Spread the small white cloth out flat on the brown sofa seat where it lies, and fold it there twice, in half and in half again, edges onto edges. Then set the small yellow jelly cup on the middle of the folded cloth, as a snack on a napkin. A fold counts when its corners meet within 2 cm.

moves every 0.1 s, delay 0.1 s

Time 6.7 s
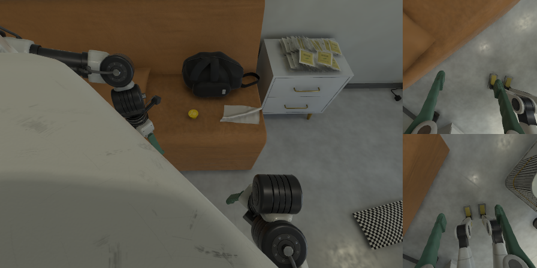C560 R530670279500600500572500431124e545632196 L445683347500600500572500431124e378577345

hold
L507497505501501499500
L518492512503503499500
L530487519505504498500
L538484525506505497500
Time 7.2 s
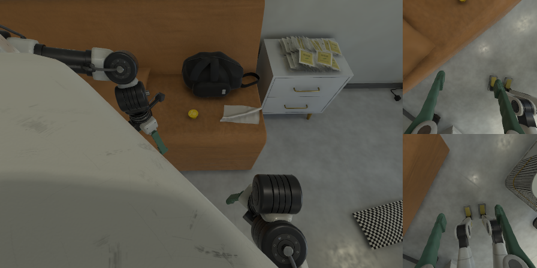C560 R530670279500600500572500431124e545632196 L451681351501600503570501429124e380579346

L542482529507506497500
L543481529507506497500e531509514
L543481528508506497500e531498520
L543481529508507497500e530490522
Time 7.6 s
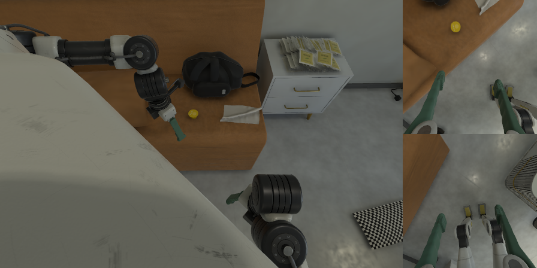C560 R530670279500600500572500431124e545632196 L469673363507599513564505423124e391584351

L543481529508507497500e529486522
L544481529508507496500e529483520
L544481529508507496500e528482519
L543480530508506496500e528486515
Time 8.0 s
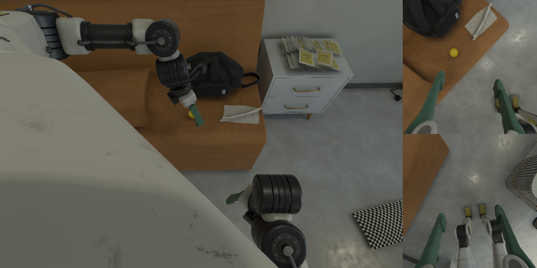C560 R530670279500600500572500431124e545632196 L488665375514596523556512418124e405579360

L543480529508506496500e527494510
L544480528508507496500e526500506
L544480528508507496500e525500505
L544480529508506496500e525498505
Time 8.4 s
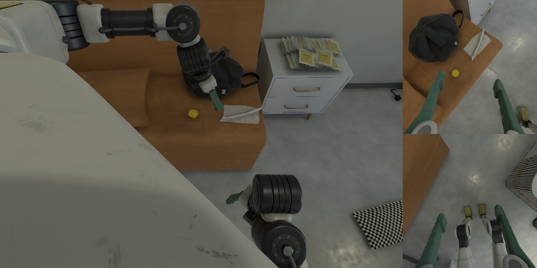C560 R530670279500600500572500431124e545632196 L506656388521592532548519414124e417575365

L544480529508506496500
L544481529508507496500
L544481529508507496500
L543480528509506496500
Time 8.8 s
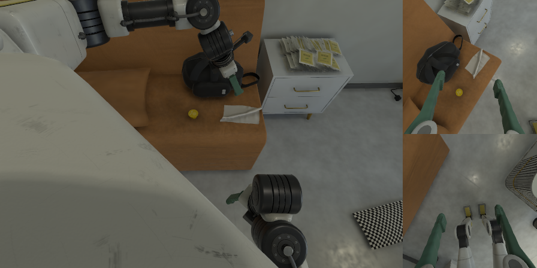C560 R530670279500600500572500431124e545632196 L526648401529587540540526412124e428574367

L538482525508505496500
L529486519506504497500
L518492512504503498500
hold
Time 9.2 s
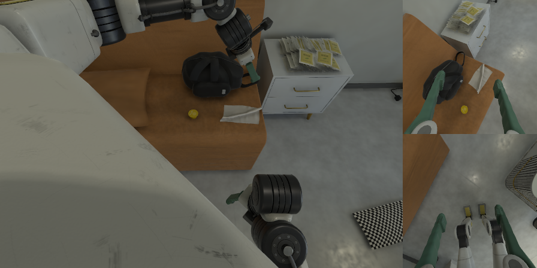C560 R530670279500600500572500431124e545632196 L540641410536582545535533413124e437573368

L501500501
hold
hold
Le499506498
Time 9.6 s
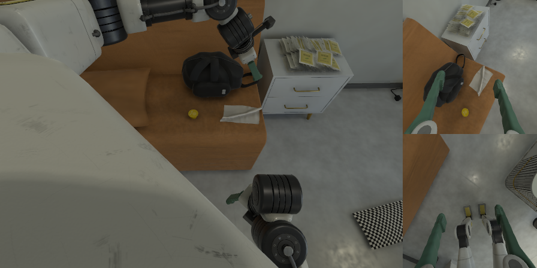C560 R530670279500600500572500431124e545632196 L542640411537581546535534413124e438573368

L500500499e500515494
Le501521490
L500500500e502522489
Le503522488
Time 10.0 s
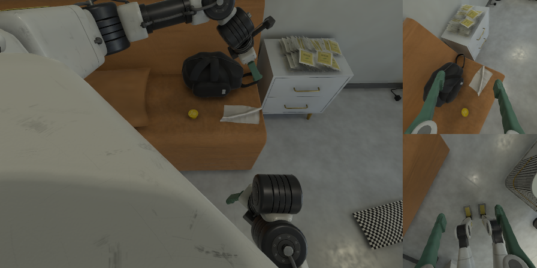C560 R530670279500600500572500431124e545632196 L542640411537581546535534413124e438579365

Le504523488
Le505523487
Le506522486
Le506521485
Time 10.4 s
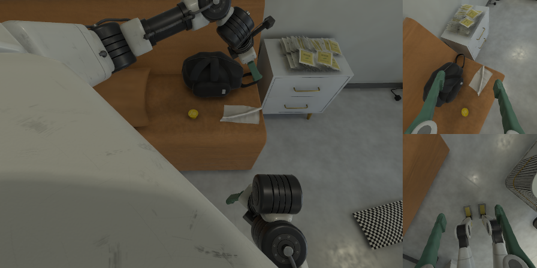C560 R530669279500600500572500431124e545632196 L541640411537581546535533412124e440588360

Le507521484
Le508521483
Le509520483
Le510519483
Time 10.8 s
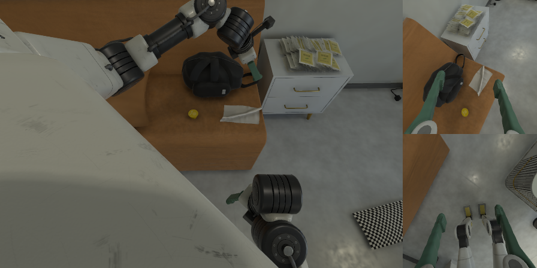C560 R530670279500600500572500431124e545632196 L541641411537581546535533412124e443598353

Le510519482
Le511518481
Le511516481
Le510515482
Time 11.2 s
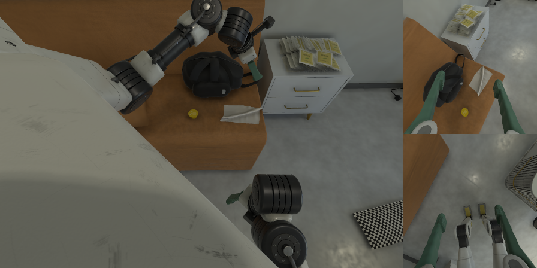C560 R530670279500600500572500431124e545632196 L541640411537581545535533412124e448605346

Le510514482
Le510513482
Le509511483
Le507509485
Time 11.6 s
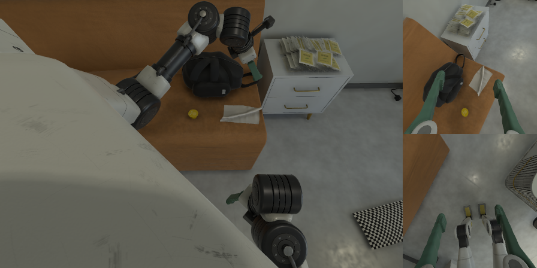C560 R530670279500600500572500431124e545632196 L541640411537581545535533412124e453611338

hold
hold
hold
R500502500 L500502500
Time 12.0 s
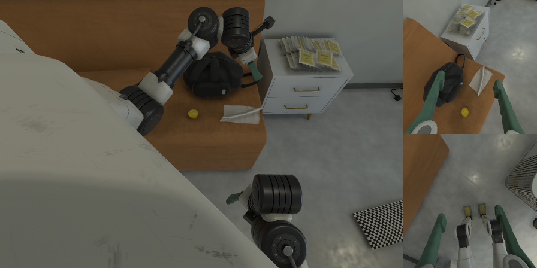C560 R530670279500600500572500431124e545632196 L541641411537581546535534413124e455614334

R500505499e499505499 L500506500e501506498
R500509499e499510499 L499510500e503512497
R499513499e499514500 L499514499e503517497
R499516500e499517500 L500516500500500500500e502519498
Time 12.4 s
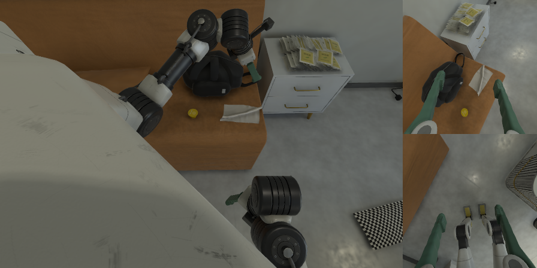C560 R530670278500600500572500431124e544632195 L541641410536581546535534413124e454614333

R500520500e499519500 L500521500e502521498
R500524501e500520499 L500524500e499522499
R500526500e500520499 L500526500e497523499
R500524500e500520499 L500525501e498523499
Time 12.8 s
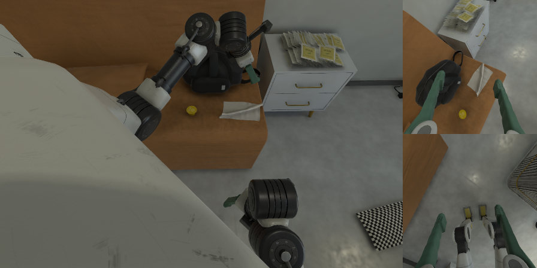C560 R528671277500600500572500431124e542631193 L539643409536581546535533412124e453614330

R500523500e501520500 L500523500e500522499
R500521500e501520500 L500521500e501522499
R500519499e501520500 L500519500e502522499
R500520500e501520501 L500520500e502522499
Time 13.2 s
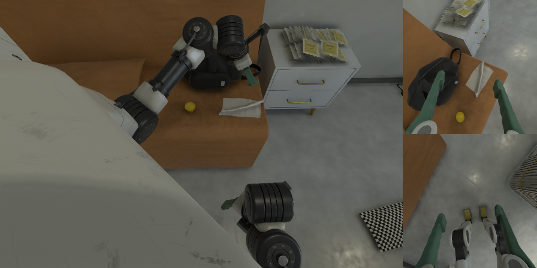C560 R527672275500600500572500431124e541631191 L538644407536581545535533412124e451615328

R500522500e502520501 L500522500e502523499
R501521500e502521501 L500521500e503523498
R501521500500500501500e502521501 L501521500e503523499
R500520500e502521501 L501520500500500500500e504523499
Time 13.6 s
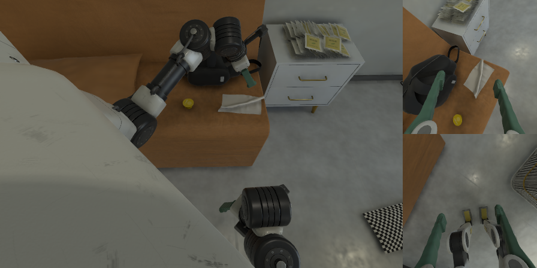C560 R525672273500600500572500431124e540631189 L536644405536581545535533412124e450616326

R500521500e502521501 L500522500e503524499
R500521500e502522501 L500521500e504524498
R500522500e503522501 L500522500e504525498
R500521500e503522502 L500520500e505525498
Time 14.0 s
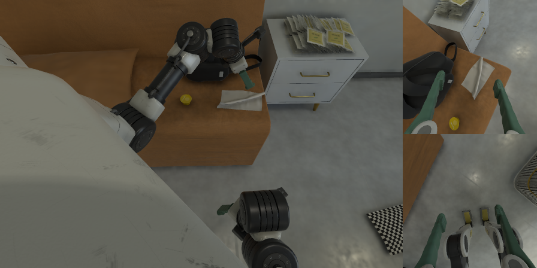C560 R523671271499600500572500431124e539630187 L534643403536581545535533412124e450617323

R500521500e503522502 L500521501e505525498
R500520500e503522502 L500520501e506525497
R500520500e503522502 L500521500e506525497
R500521500e503523502 L500521500e506526497
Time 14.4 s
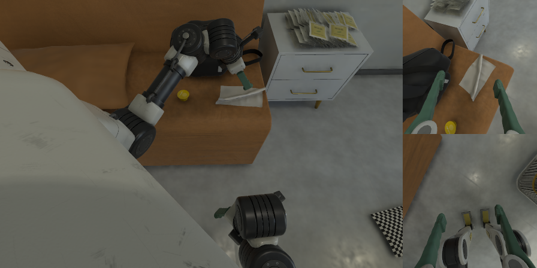C560 R521671269499600500572500431124e538630185 L532642401537581545535533412124e450618320

R500521500e503524502 L500521500e507527497
R500522500e503524502 L501521500e508527496
R500520500e503523503 L501520500e509527496
R501519500e504523503 L500519500e510526496
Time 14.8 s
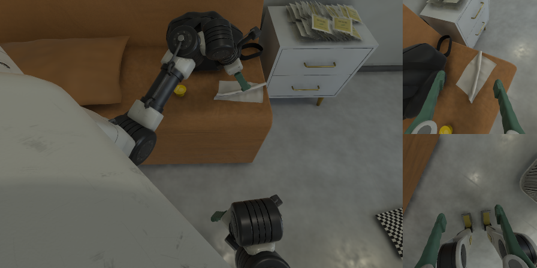C560 R518669266499600500572500431124e537630183 L530641399536581545535533412124e451619316

R501520501e502523502 L500519500e509526496
R500521501e497523501 L500519500e509526495
R499522500e495523500 L500519501e509526495
R499522499e497523500 L500517500e511526494
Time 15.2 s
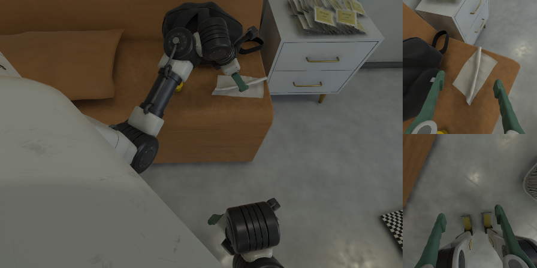C560 R516667264499600500572500431124e535629182 L527639396537581545535533412124e452620311

R499519499499500501500e499523502 L500515500e514525493
R499514499e500519503 L501510500e514521494
R500509500e500512502 L500506500e507513496
R500504500e500504501 Le500505499
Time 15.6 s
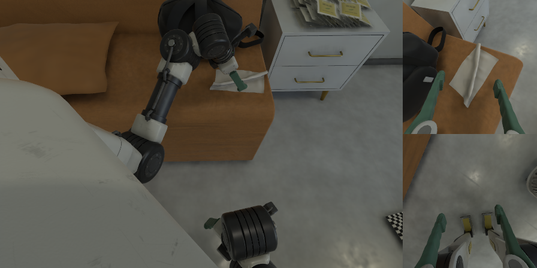C560 R513666261498600499572500431124e532629180 L525635394537581545535533412124e456621305

hold
hold
L499502500500500500500
hold
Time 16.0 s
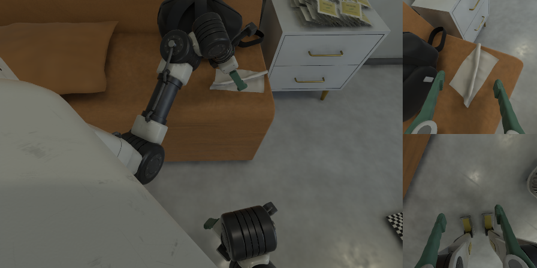C560 R513666261498600499572500431124e532630180 L525635394536581546535533412124e457622305

L500501500500500500460
L502502501497500502460
L504505502493499505460
L507506503490499508460
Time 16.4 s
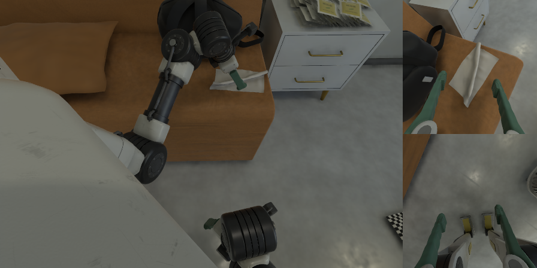C560 R513666261498600499572500431124e532630180 L525635394535583543534531411111e459621305

L506508504488499510460
L507508503487500511460
L507508503486500511460
L507507503486499511500
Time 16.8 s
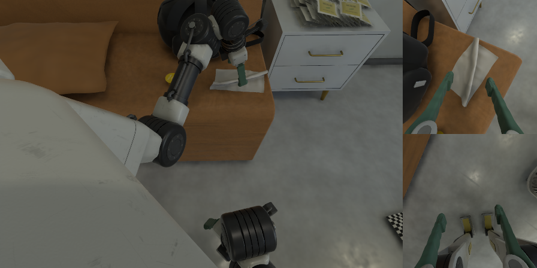C560 R513666261498600499572500431124e532630180 L528639396522594527531519407084e471613312

L506507503487499511500
L505507502487499511500
L504507502488499510500
L504511502491499507500
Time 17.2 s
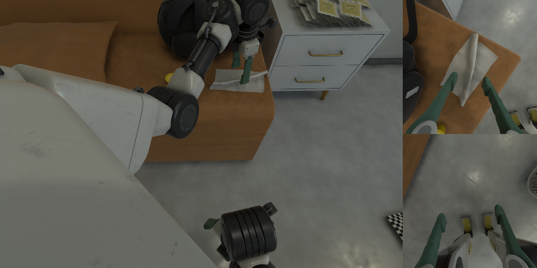C560 R513666261498600499572500431124e532630180 L531642397505600507531505405058e478602324

L505516503495500503500
L503519502
L501518501500500500500
L500516499
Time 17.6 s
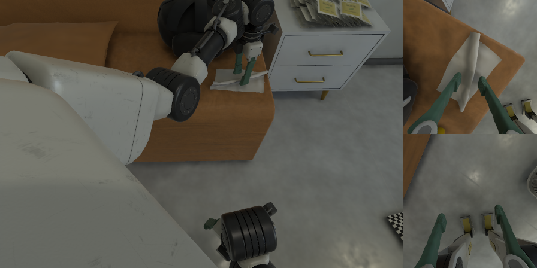C560 R513666261498600499572500431124e532630180 L532649398500600500531500405044e479595331

L501511500
L500506500
L500502501
hold
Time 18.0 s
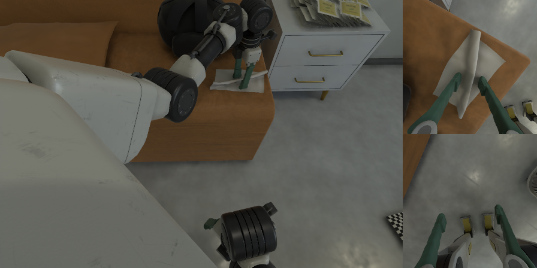C560 R513666261498600499572500431124e532630180 L532653398500600500531500405044e477596332

hold
L499502498500500500510
L497502496500500500520
L496503493
L494503491500500500527
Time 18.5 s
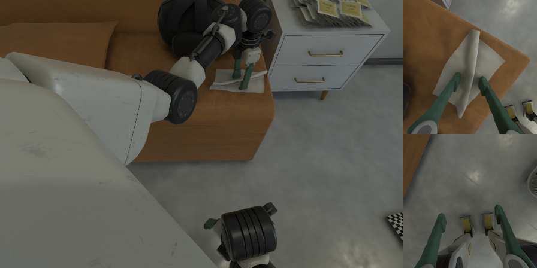C560 R513666261498600499572500431124e532630180 L532653397500600500531500405052e477597331

L493503489
L493503488500500500512
L493503488
L493503488500500501512
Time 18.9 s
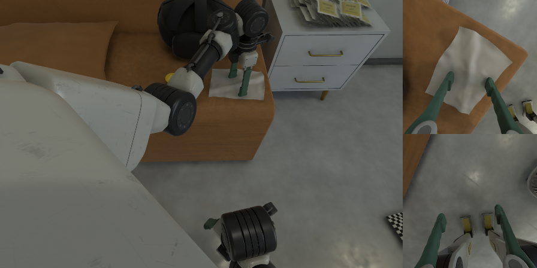C560 R513666261498600499572500431124e532630180 L529653392501600501531500405084e477601326

L493503489
L494503492
L496503495
hold
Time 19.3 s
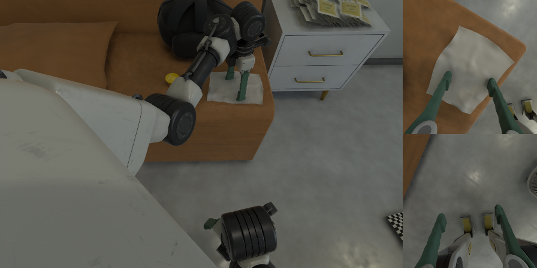C560 R513666261498600499572500431124e532630180 L527653389501600500531500405093e476605322

Le495505498
L500503499
Le493506498
hold
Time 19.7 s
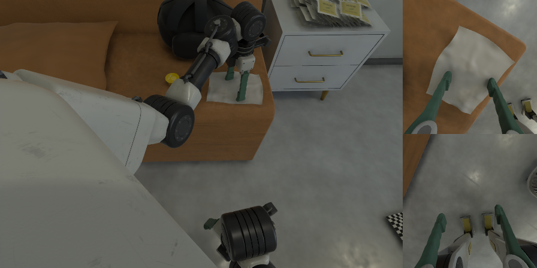C560 R513666261498600499572500431124e532630180 L527653389500600500531500405093e475606321

Le493505498
hold
L499503499500500500504e493504499
L499503498
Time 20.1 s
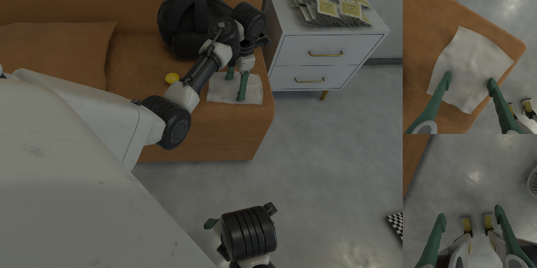C560 R513666261498600499572500431124e532630180 L527653389500600500531500405093e473607321

L498502497
L499493498
L501483499500499500527
L504479503502492497500
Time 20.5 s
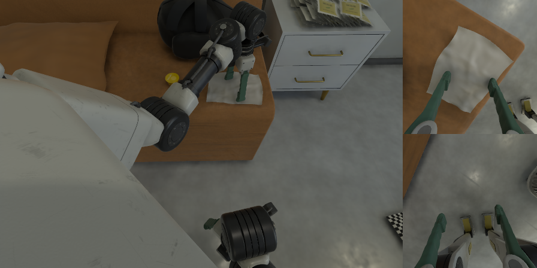C560 R513666261498600499572500431124e532630180 L526651388500600500531500405100e472608320

L507483504504483493500
L509487505505478491500e492507495
L511487506506476490500
L511487507506476491500
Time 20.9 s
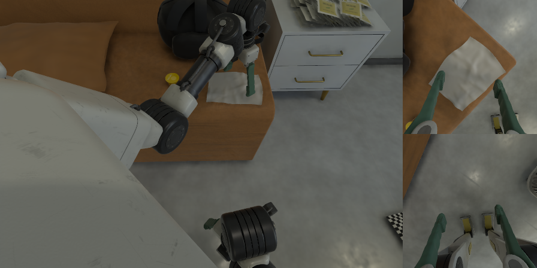C560 R513666261498600499572500431124e532630180 L530643390510599508555501416124e471609319

L511488506506478491500
L509490506505482493500
L506494504503487495500
L503497502502493497500
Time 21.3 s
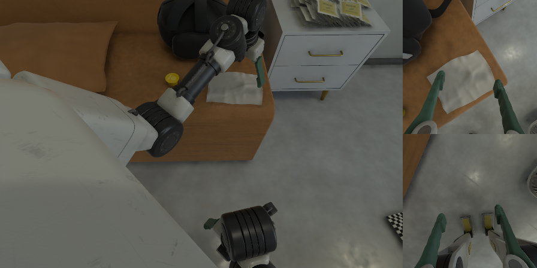C560 R513666261498600499572500431124e532630180 L534639392517597520577499437124e468611318

hold
hold
hold
L506502499497495501460
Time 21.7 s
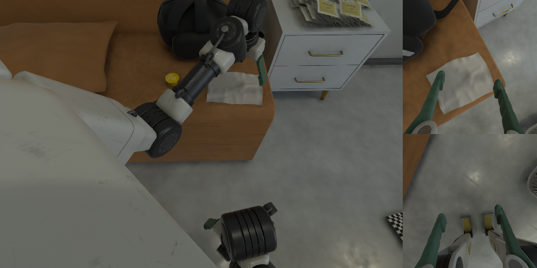C560 R513666261498600499572500431124e532630180 L534638393518596521580498440124e467611318

L512505497494488502460
L519508496492482503460
L522509495490478504460
L524509495490477505460
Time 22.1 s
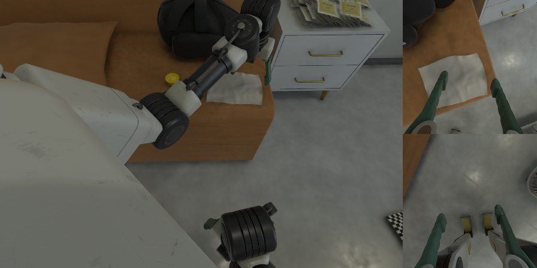C560 R513666261498600499572500431124e532630180 L540641391511598515590496457104e472607322

L524509494490477505460
L521510495491479504460
L516511496493483503464
L510515497496490502500
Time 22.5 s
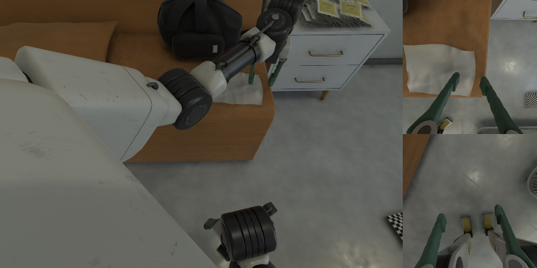C560 R513666261498600499572500431124e532630180 L550645389501600502599500489047e485594327

L505519499499497501500
L502518500
L500513500501500500500
hold
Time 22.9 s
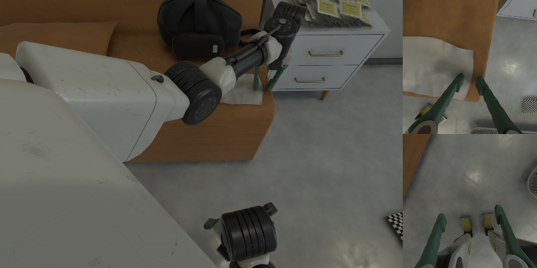C560 R513666261498600499572500431124e532630180 L552652389499600500600501495032e490589327

L500502500
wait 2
L497503500500500500492
L495503500500500501484
L493503501
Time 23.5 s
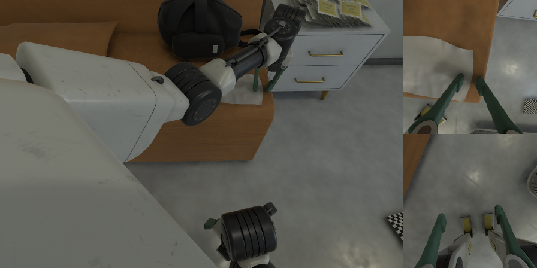C560 R513666261498600499572500431124e532630180 L552653389499600501600501495032e489590327

L493504501500500501481
L493504500
L494503500
L495503500
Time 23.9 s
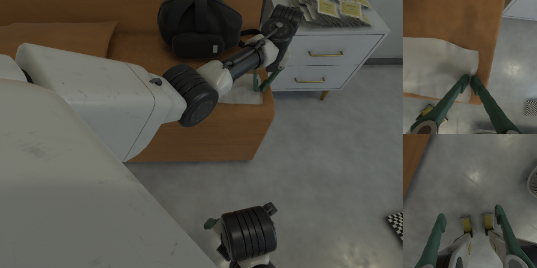C560 R513666261498600499572500431124e532630180 L549653389497600501600503495008e488591327

hold
hold
L499503499499501500495
hold
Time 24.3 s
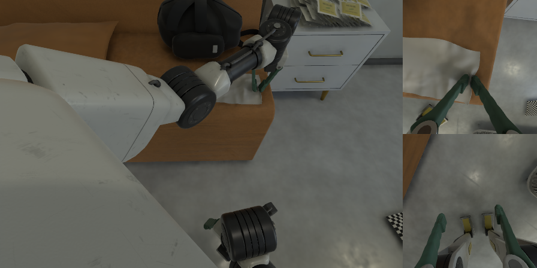C560 R513666261498600499572500431124e532630180 L548653389497600501600503495008e487592327

L499503500
hold
hold
hold
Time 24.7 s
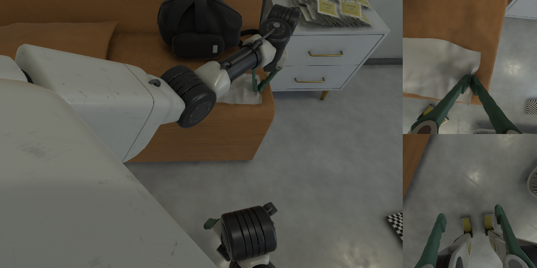C560 R513666261498600499572500431124e532630180 L548654389497600500600503495002e487592327

L499501500
L497495500500500499500
L495488500500500497500
L495485500500500497500
L495486500500500497500
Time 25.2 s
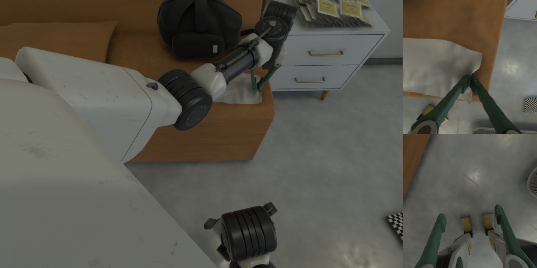C560 R513666261498600499572500431124e532630180 L546650389500600501600500495002e485594326

L497492500
hold
hold
hold
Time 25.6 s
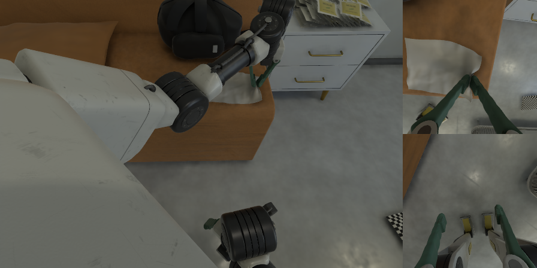C560 R513666261498600499572500431124e532630180 L545647389502600500600498495002e483596326

hold
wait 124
L492491500499500495500
L482481501499500489500
L472478502499500485500
